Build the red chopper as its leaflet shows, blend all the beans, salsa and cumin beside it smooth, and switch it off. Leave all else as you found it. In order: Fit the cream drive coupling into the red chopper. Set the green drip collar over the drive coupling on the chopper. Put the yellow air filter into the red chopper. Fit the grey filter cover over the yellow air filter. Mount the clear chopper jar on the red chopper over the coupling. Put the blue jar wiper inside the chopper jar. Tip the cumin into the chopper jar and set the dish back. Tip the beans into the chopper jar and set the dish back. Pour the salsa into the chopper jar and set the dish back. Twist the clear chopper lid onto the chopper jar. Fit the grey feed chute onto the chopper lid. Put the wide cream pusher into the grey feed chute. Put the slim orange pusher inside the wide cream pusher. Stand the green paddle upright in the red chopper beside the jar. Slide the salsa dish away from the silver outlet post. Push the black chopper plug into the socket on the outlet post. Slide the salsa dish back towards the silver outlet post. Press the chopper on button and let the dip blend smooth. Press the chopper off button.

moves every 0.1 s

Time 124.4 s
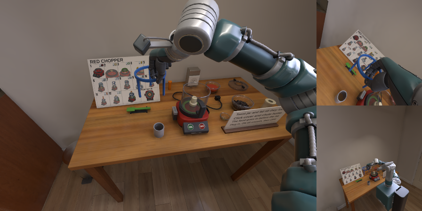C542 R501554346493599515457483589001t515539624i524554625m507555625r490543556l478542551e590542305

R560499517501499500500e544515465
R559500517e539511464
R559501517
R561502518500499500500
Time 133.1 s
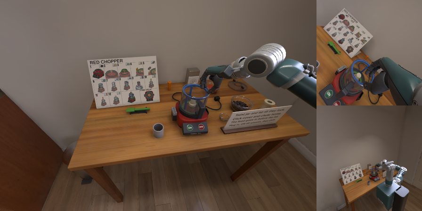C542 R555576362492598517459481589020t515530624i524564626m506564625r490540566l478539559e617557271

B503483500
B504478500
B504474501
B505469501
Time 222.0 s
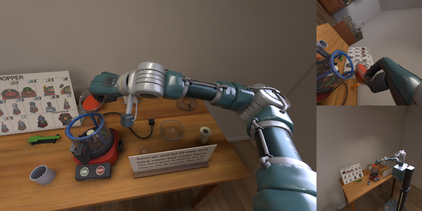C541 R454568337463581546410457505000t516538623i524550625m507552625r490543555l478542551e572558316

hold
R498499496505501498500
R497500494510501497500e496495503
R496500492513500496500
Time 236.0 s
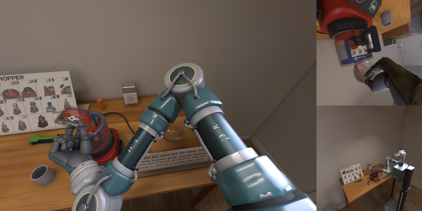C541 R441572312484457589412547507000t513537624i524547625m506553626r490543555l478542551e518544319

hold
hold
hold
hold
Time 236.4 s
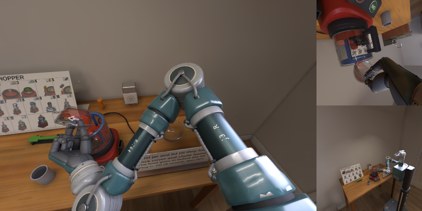C541 R441572312484457589412547507000t513537624i524547625m506553626r490543555l478542551e518544319

hold
hold
hold
hold
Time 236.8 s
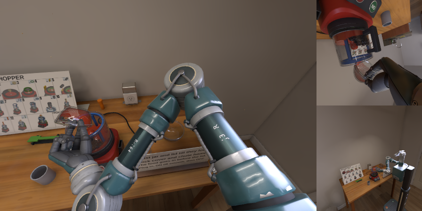C541 R441572312484457589412547507000t513537624i524547625m506553626r490543555l478542551e518544319

hold
hold
hold
hold
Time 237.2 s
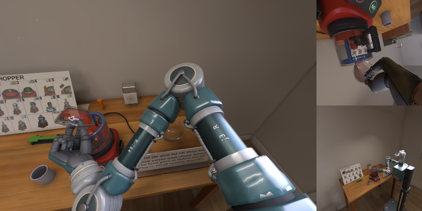C541 R441572312484457589412547507000t513537624i524547625m506553626r490543555l478542551e518544319

hold
hold
hold
hold
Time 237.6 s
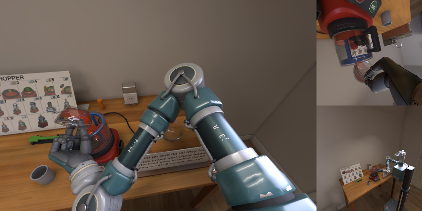C541 R441572312484457589412547507000t513537624i524547625m506553626r490543555l478542551e518544319

hold
hold
hold
hold
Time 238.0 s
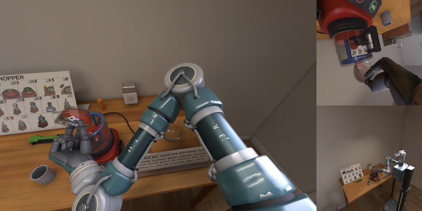C541 R441572312484457589412547507000t513537624i524547625m506553626r490543555l478542551e518544319

hold
hold
hold
hold
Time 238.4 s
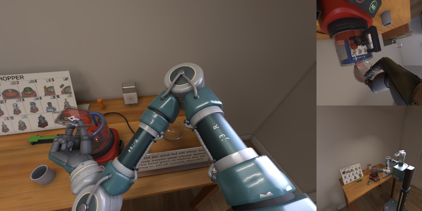C541 R441572312484457589412547507000t513537624i524547625m506553626r490543555l478542551e518544319

hold
hold
hold
hold
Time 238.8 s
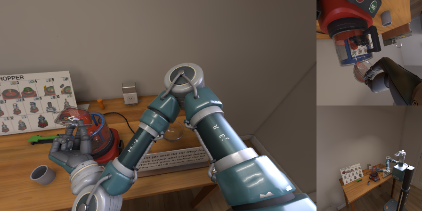C541 R441572312484457589412547507000t513537624i524547625m506553626r490543555l478542551e518544319

hold
hold
hold
hold
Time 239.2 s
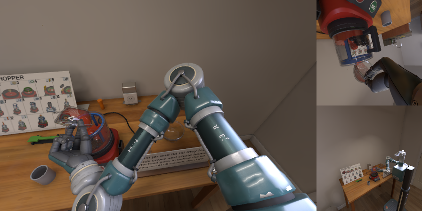C541 R441572312484457589412547507000t513537624i524547625m506553626r490543555l478542551e518544319

hold
hold
hold
hold
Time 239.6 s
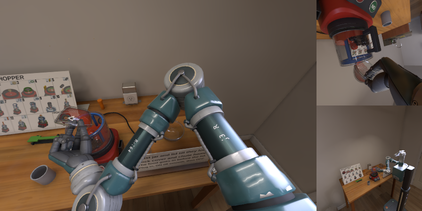C541 R441572312484457589412547507000t513537624i524547625m506553626r490543555l478542551e518544319

hold
hold
hold
hold
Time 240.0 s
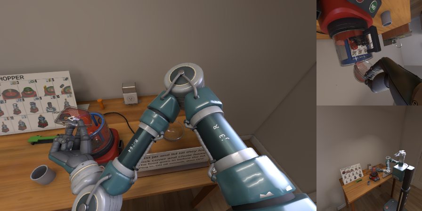C541 R441572312484457589412547507000t513537624i524547625m506553626r490543555l478542551e518544319

hold
hold
hold
hold
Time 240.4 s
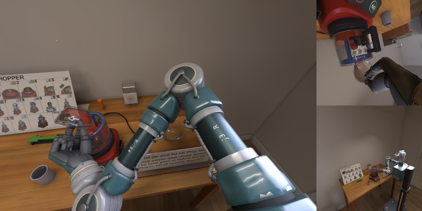C541 R441572312484457589412547507000t513537624i524547625m506553626r490543555l478542551e518544319

R500497501497500502500e507510502
R502493503493500504500e516519505
R505488507486500508500e527520508
R507484511479500511500e532513507
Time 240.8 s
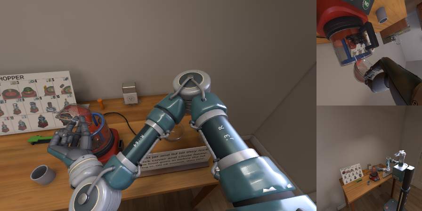C541 R443569314487469594409541501000t513537624i524547625m506553626r490543555l478542551e524550321

R507483513475500513500e534509506
R508484515474500514500e535511504
R508487515474500514500
R509489516474500514500
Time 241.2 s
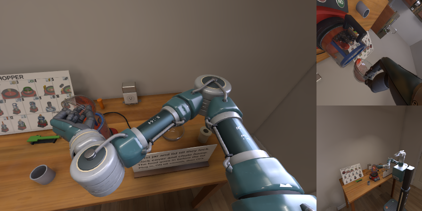C542 R447565319489499599403523490000t513537624i524547625m506553626r490543555l478542551e538555323

R508491516474499514500
R508493516474499514500e534514498
R508494516474500514500e532512497
R508495515473500514500
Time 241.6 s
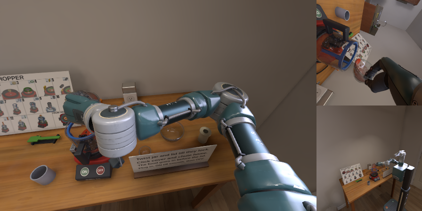C541 R449564327486537592401496487000t513537624i524547625m506553626r490543555l478542551e550560322

R507496515473500514500
R507496514474500514500
R506496514474500514500
R506496513473499514500
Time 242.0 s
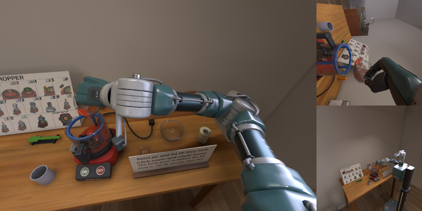C541 R452564333476564572404472493000t513537624i524547625m506553626r490543555l478542551e559566320

R505496513473499513500
R507496514474500512500
R514499520478502510500
R523502529482505509500
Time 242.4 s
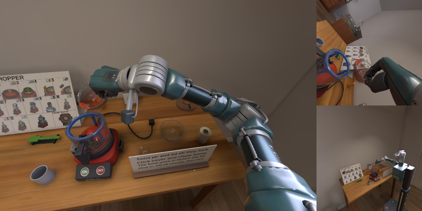C541 R457564339464580548410456507000t513537624i524547625m506553626r490543555l478542551e566571317

R531505536486507509500
R536506540489509509500
R537509541490510508500
R536512540490510508500
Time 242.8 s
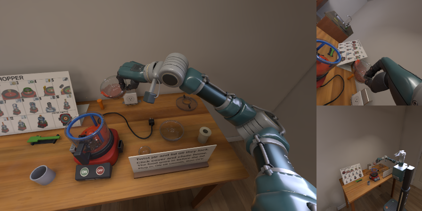C541 R469566353460583540417449523000t513537624i524547625m506553626r490543555l478542551e578576311

R533518537491509508500
R530523534492508507500
R526529529495506504500
R523532525497504503500
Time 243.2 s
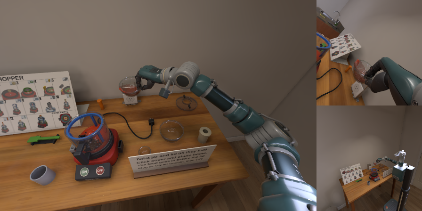C541 R483577368457583535426445538000t513537624i524547625m506553626r490543555l478542551e585582304

R520537522498503502500
R518540520498503502500
R517544519498503501500
R517545518498502502500e504513490
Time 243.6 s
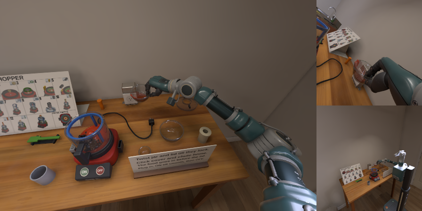C541 R491594377456583534429445543000t513537624i524547625m506553626r490543555l478542551e588588299

R516546518498502502500
R516545517498503502500
R514542515
R512535513499502501500
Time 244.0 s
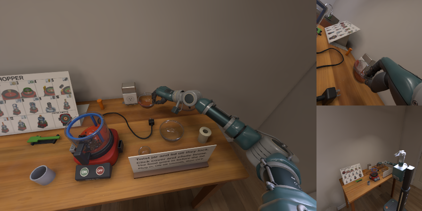C541 R497612384455583533431444546000t513537624i524547625m506553626r490543555l478542551e588594296

R509525510
R505516505499501501500
R501506501
hold
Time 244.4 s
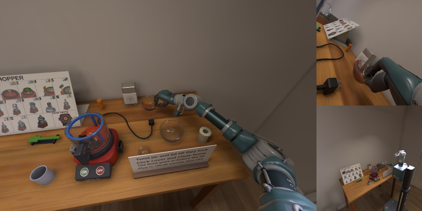C541 R500618386454583532432444548000t513537624i524547625m506553626r490543555l478542551e586598295

hold
R500499499
R500499499
hold
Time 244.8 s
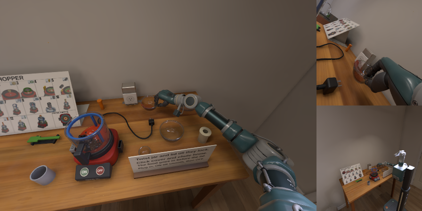C541 R500618386454583532432444548000t513537624i524547625m506553626r490543555l478542551e586598295

hold
R499502500500500499500
R500505501
R500511503499500498500
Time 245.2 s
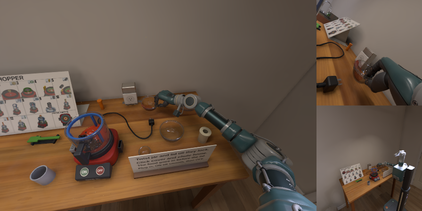C541 R500620387455583532432445548000t513537624i524547625m506553626r490543555l478542551e585598295

R501516504498500498500
R501517504
R500514501
R500507499
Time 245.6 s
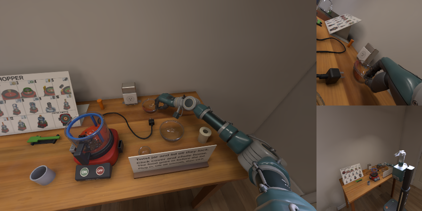C541 R501626388456585530431447549000t513537624i524547625m506553626r490543555l478542551e583600295

R499502498
hold
hold
Rt509547471i491477487m497474483
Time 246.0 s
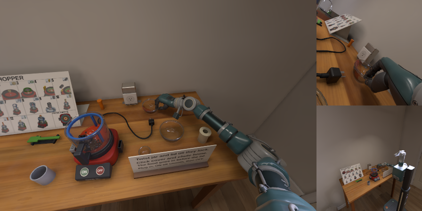C541 R501627388456585530431447549000t513537624i524547625m506553626r490543555l478542551e583601295

Rt506533484i496490495m499487491r500498502l501499502
Rt503504498i500509500m500507498r500498506l501499503
Rt502485501i500523501m499519500r500497508l501498507
Rt501480501i500523499m498519499r500499508l501498506
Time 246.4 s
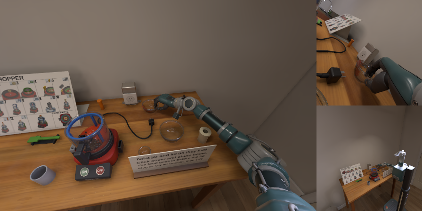C541 R501627388456585530431447549015t515533624i524562626m507565625r490540562l479540556e583601295

Rt500480501i499519499m499515500
Rt500492500i500507500m500505500r500500502l500500502
Rt500499500i500501500m500500501r500500501
Rt500502500m500498500l500500501
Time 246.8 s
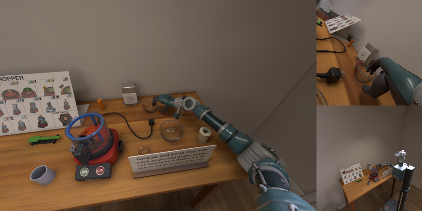C541 R501627388456585530431447549039t515519624i524574625m506574625r490540566l479539559e583601295

hold
hold
hold
hold
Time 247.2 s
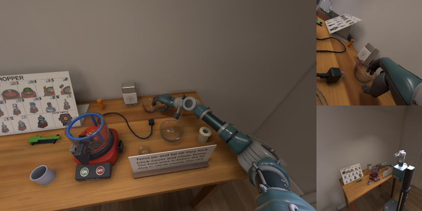C541 R501627388456585530431447549036t515521624i524573625m506572625r490540566l479539560e583601295

R499499499
hold
hold
hold
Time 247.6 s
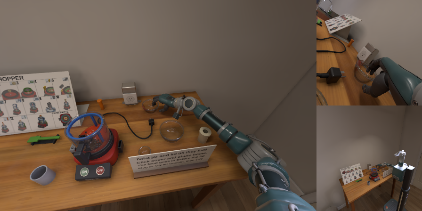C541 R501627388456585530431447549036t515521624i524573625m506572625r490540566l479539560e583601295

hold
hold
hold
hold
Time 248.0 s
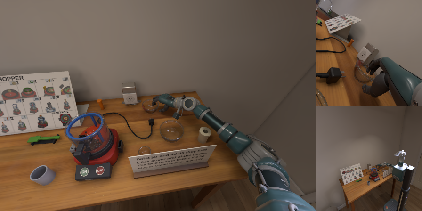C541 R501627388456585530431447549036t515521624i524573625m506572625r490540566l479539560e583601295

hold
hold
hold
hold
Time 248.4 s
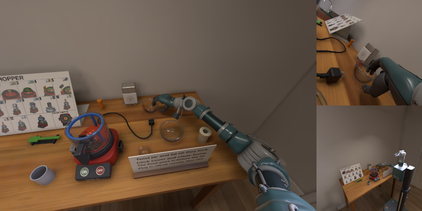C541 R501627388456585530431447549036t515521624i524573625m506572625r490540566l479539560e583601295

hold
hold
hold
hold
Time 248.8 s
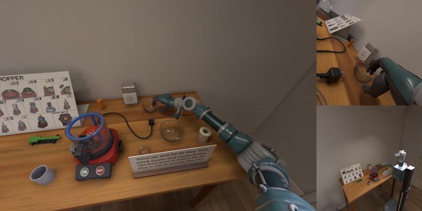C541 R501627388456585530431447549036t515521624i524573625m506572625r490540566l479539560e583601295

hold
hold
hold
hold
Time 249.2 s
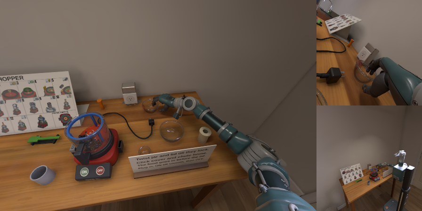C541 R501627388456585530431447549036t515521624i524573625m506572625r490540566l479539560e583601295

hold
hold
hold
hold
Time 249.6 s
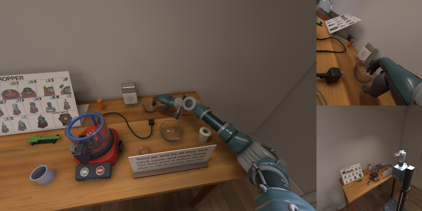C541 R501627388456585530431447549036t515521624i524573625m506572625r490540566l479539560e583601295

hold
hold
hold
hold
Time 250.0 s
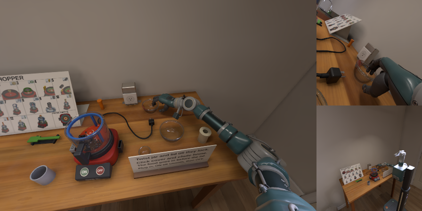C541 R501627388456585530431447549036t515521624i524573625m506572625r490540566l479539560e583601295

hold
hold
hold
hold
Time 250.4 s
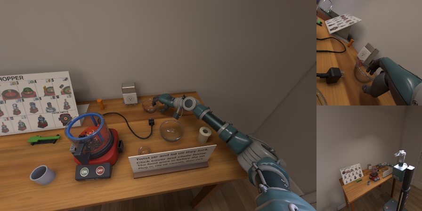C541 R501627388456585530431447549036t515521624i524573625m506572625r490540566l479539560e583601295

hold
hold
hold
hold
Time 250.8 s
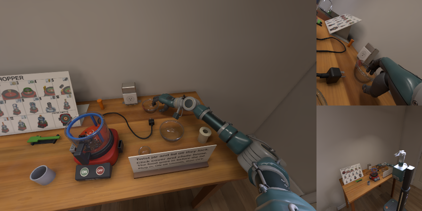C541 R501627388456585530431447549036t515521624i524573625m506572625r490540566l479539560e583601295

hold
hold
hold
hold
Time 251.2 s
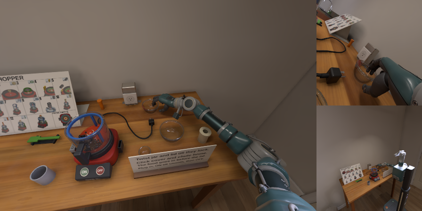C541 R501627388456585530431447549036t515521624i524573625m506572625r490540566l479539560e583601295

hold
hold
hold
hold
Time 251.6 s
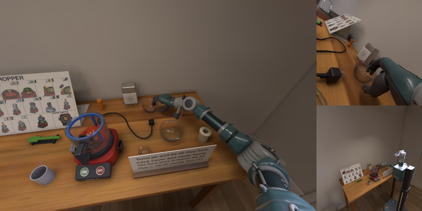C541 R501627388456585530431447549036t515521624i524573625m506572625r490540566l479539560e583601295

hold
hold
hold
hold
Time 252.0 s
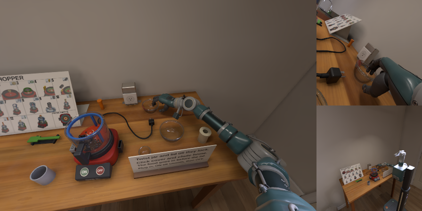C541 R501627388456585530431447549036t515521624i524573625m506572625r490540566l479539560e583601295

hold
hold
hold
hold
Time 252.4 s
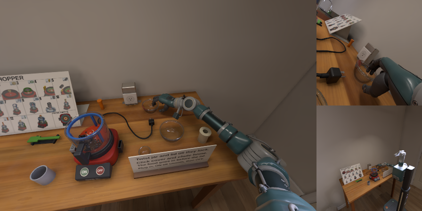C541 R501627388456585530431447549036t515521624i524573625m506572625r490540566l479539560e583601295

hold
hold
hold
R498499499e502495503
